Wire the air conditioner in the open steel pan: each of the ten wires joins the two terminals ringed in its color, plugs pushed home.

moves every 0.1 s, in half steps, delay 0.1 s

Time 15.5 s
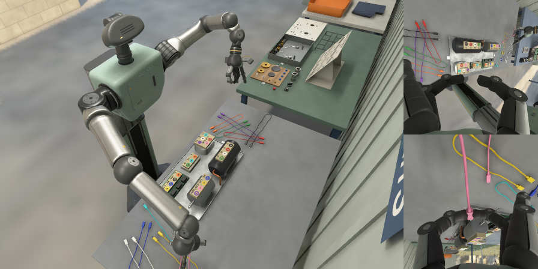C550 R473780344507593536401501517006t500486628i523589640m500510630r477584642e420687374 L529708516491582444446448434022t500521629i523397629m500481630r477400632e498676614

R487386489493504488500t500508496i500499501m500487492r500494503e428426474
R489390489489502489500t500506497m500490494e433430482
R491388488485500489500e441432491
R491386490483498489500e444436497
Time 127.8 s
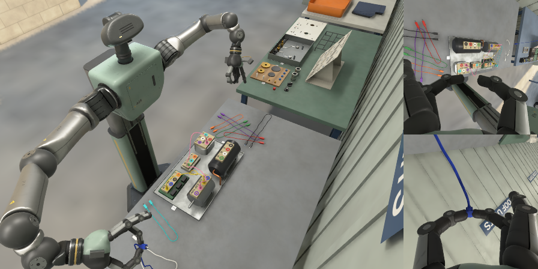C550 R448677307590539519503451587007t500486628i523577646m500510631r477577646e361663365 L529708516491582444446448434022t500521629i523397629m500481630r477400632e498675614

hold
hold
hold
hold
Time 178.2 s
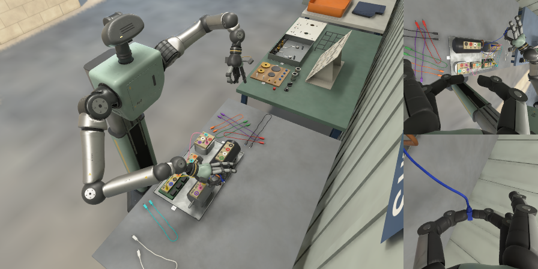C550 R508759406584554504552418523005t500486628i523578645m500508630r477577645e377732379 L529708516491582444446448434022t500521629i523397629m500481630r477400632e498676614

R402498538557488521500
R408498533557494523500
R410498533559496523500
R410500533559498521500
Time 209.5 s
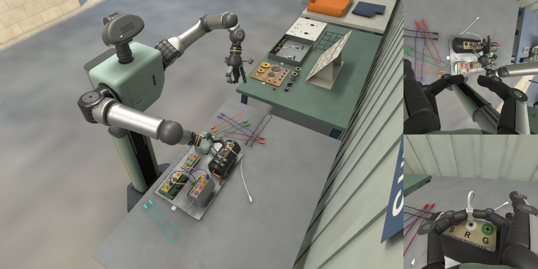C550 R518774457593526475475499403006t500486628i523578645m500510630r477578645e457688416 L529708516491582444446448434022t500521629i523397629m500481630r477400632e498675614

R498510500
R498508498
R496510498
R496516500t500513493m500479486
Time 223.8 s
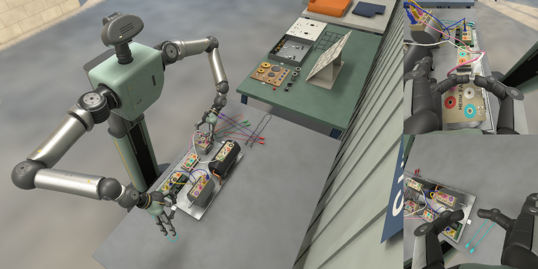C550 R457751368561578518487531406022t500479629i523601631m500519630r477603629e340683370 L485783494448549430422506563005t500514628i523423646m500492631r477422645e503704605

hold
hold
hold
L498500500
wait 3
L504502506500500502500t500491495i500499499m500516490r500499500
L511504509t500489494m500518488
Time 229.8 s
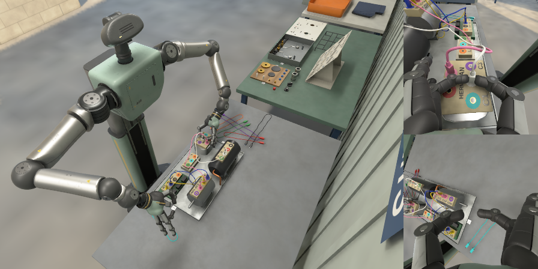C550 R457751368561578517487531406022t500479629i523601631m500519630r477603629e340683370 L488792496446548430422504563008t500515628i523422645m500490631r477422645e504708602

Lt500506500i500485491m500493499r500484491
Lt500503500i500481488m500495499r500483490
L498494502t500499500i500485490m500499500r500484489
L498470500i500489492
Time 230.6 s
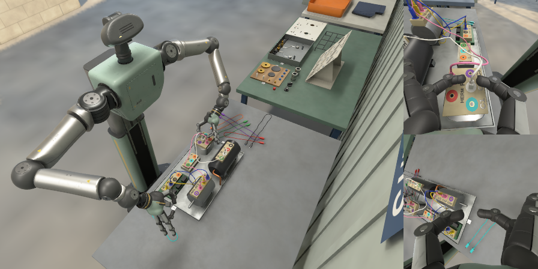C550 R457751368561578518487531406022t500479629i523601631m500519630r477603629e340683370 L488785495446548431422504563017t500519628i523399630m500484631r477398630e504704604

Lt500499500m500502500
Lt500495500m500505500
hold
Lm500505500
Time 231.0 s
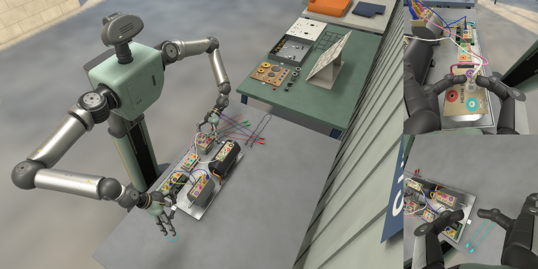C550 R457751368560578518487531406022t500479629i523601631m500519630r477603629e340683370 L488785495446548430422504563012t500516629i523398629m500487631r477398629e504704604

Lt500496500m500505500
Lm500505500
Lt500496500m500505500
Lt500496500m500504500
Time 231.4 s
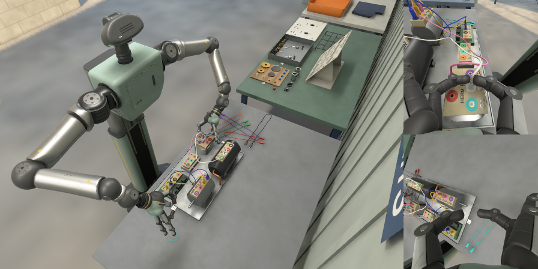C550 R457751368561578518487531406022t500479629i523601631m500519630r477603629e340683370 L488785495446548430422504563003t500513629i523398629m500492631r477398629e504704604

Lt500496500m500505500
Lt500495500m500506500
Lm500506499
Lt500495496i500501501m500509494r500501501
Lt500486490i500504503m500522483r500503503
Lt500479482i500506505m500531470r500506505
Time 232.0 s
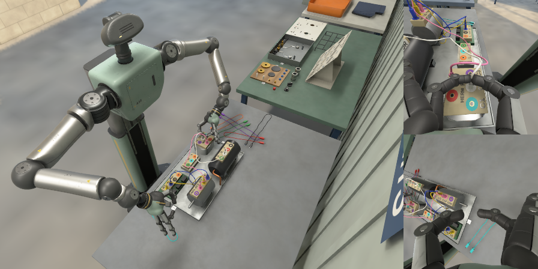C550 R457751368561578517487531406022t500479629i523601631m500519630r477603629e340683370 L488785495446548430422504563000t500510630i523398629m500496631r477398629e504704604

Lt500478482i500506505m500531469r500506505
L500502502i500506505r500506505
L500508502i500506505r500506505
L500512502i500507505r500507505
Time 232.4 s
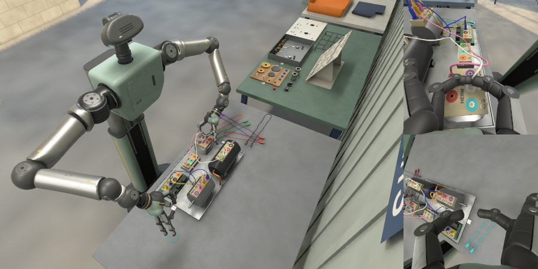C550 R457751368561578518487531406022t500479629i523601631m500519630r477603629e340683370 L488785495446548430422504563000t500508628i523404634m500497630r477404634e504704604

L500516502i500507504r500507504
L500522504i500507504r500507504
L500526504i500507504r500507504
L500530504i500507504m500531471r500507504
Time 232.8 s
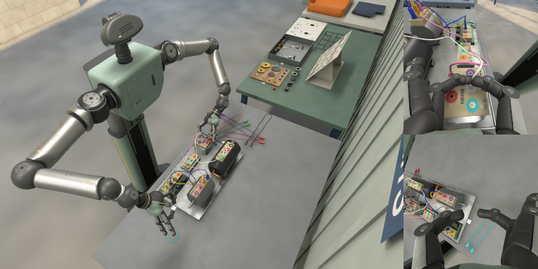C550 R457751368561578518487531406022t500479629i523601631m500519630r477603629e341683370 L488786495446547430422504563000t500508627i523413640m500497629r477413640e504705603

L502536504i500507504r500507504
Lt500480485
L502536506i500504502
hold
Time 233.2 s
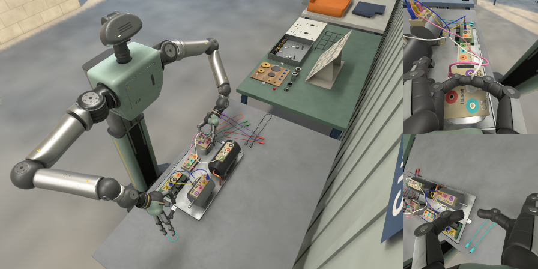C550 R456751368561578517487531406022t500479629i523601631m500519630r477603629e341683369 L488786495446547430423504563000t500508627i523420644m500497628r477420644e504706603

Lm500530473r500501500
L502534506
L502520506
L502504506r500501500
L502502506t500486491i500494497m500521483r500494497
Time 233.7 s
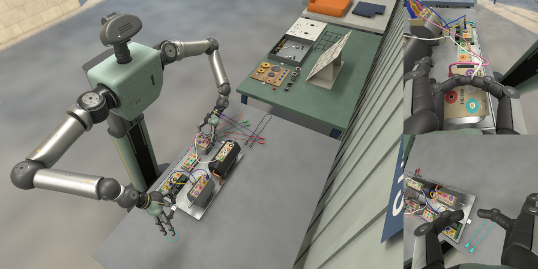C550 R456751368561578518487531406022t500479629i523601631m500519630r477603629e341683369 L488786495446548431422504563000t500508627i523422645m500498629r477422645e504705603

Lt500500498i500484490m500502496r500484491
Lt500510502i500482489m500487501r500483490
Lt500512502m500484501r500487491
Lt500512502i500489492m500484502r500488491
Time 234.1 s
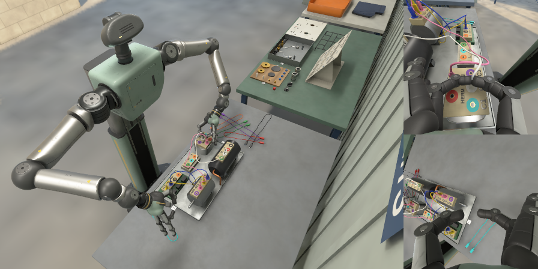C550 R457751368561578517487531406022t500479629i523601631m500519630r477603629e340683370 L488786495446548431422504563003t500512627i523407637m500492629r477407637e504705604

Lt500510502i500492494m500492502
Lt500505501m500498501
L498496502t500501500
L500478504
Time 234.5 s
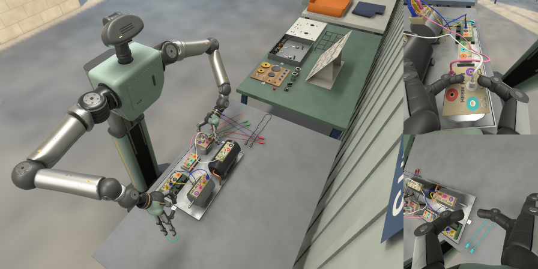C550 R457751368560578518487531406022t500479629i523601631m500519630r477603629e341683370 L488787495446548430422504563023t500522629i523398630m500481631r477398629e504705604

L504460508
L513452519t500499500
L524452533
L535448544
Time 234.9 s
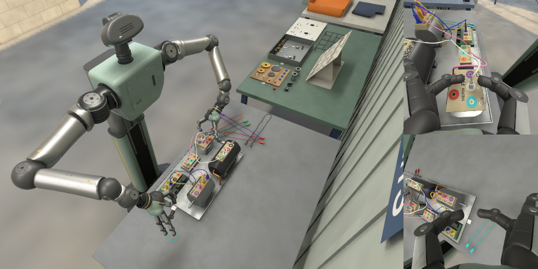C550 R457751368561578518487531406022t500479629i523601631m500519630r477603629e340683370 L489780497446548430422504563022t500521629i523398630m500482631r477397629e503700607

L539446550500502498500
L543444550495506490500
L542450542489514481500
L552464525482522469500
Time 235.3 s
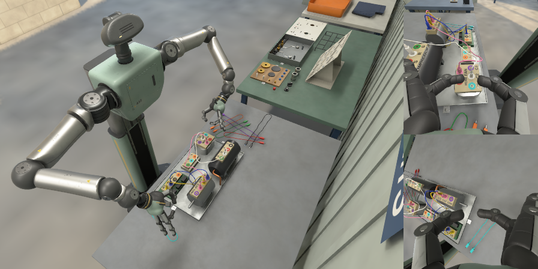C550 R457751368561578518487531406022t500479629i523601631m500519630r477603629e340683370 L499767509447549431425509565021t500521629i523398630m500482631r477397629e498687613

L561480509480526461500
L564494494478532457500
L563504488477534453500
L559510483477536453500
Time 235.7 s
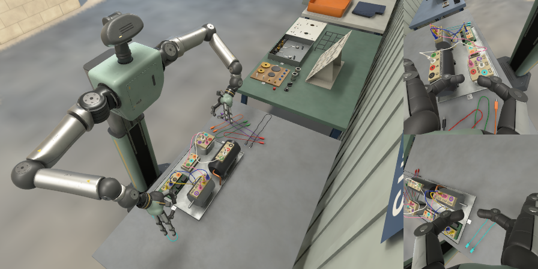C550 R457751368561578517487531406022t500479629i523601631m500519630r477603629e341683370 L510763510448554434443535574021t500521629i523398630m500482631r477397629e501689611

L553512483477538453500
L549512483477540453500
L547512483477540453500e532514458
L547512483477540455500
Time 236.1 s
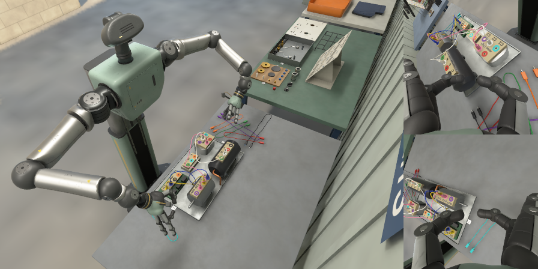C550 R457751368560578517487531406022t500479629i523601631m500519630r477603629e340683370 L524766506451562439487565575021t500521629i523398630m500482631r477397629e509696601

L547510483479540455500
L545512485479542455500
L545510485480544457500
L545510485480544459500
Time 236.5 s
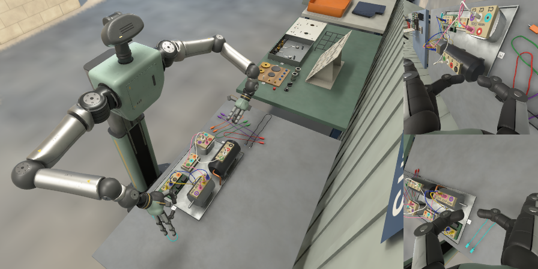C550 R457751368560578517487531406022t500479629i523601631m500519630r477603629e340683370 L535769503454568443532572561021t500521629i523398630m500482631r477397629e515697592

L547512485480546457500
L545512485482546459500
L545512483482548459500
L547512483484548461500e527482442
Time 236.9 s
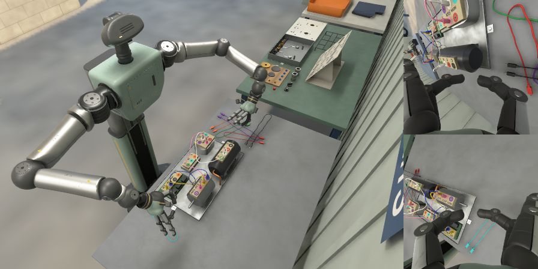C550 R457751368560578517487531406022t500479629i523601631m500519630r477603629e340683370 L546772500458574448570563534021t500521629i523398630m500482631r477397629e521697581

L547516485484548461500e529476442
L543526487484550461500e523484443
L532540492486548465500
L524552495486550465500
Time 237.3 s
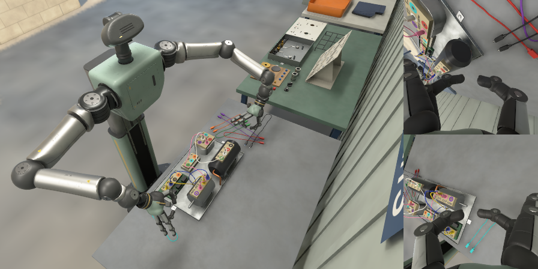C550 R457751368560578517487531406022t500479629i523601631m500519630r477603629e340683370 L555777496462580454591542497021t500521629i523398630m500482631r477397629e526694570

L518560497486552465500
L516568497486550467500
L514574497488548471500
L510566497491534478500
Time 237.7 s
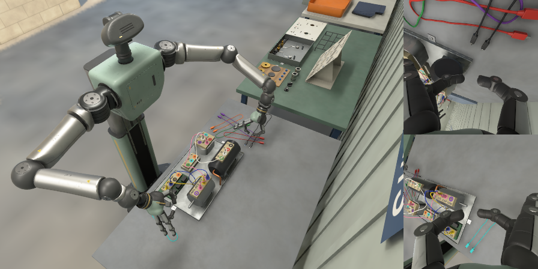C550 R457751368560578517487531406022t500479629i523601631m500519630r477603629e340683370 L560789495465584459591520464021t500521629i523398630m500482631r477397629e527696563

L508550498495520486500
L504526500498510494500
hold
L498498502500500498500
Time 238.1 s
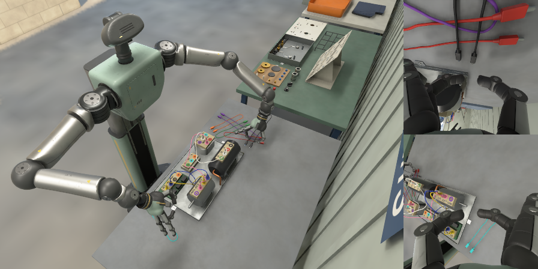C550 R457751368560578518487531406022t500479629i523601631m500519630r477603629e340683370 L562800494467586461584508447021t500521629i523398630m500482631r477397629e527700556

hold
hold
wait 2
L496500502
hold
